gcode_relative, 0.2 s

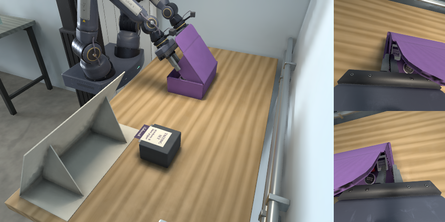R 500 -115 913, 64 -1 -77, -9 -99 -7, 18. L 502 110 913, 65 0 -76, 7 -100 6, 2. Base. Camera 853 -1066 1459, -31 72 -62, 92 40 0

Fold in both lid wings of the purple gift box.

T1 G91 G1 X-0.4 Y0.4 Z0.2
T2 G91 G1 X0.0 Y0.0 Z0.0 A0.0 B0.0 C0.0 S0.3
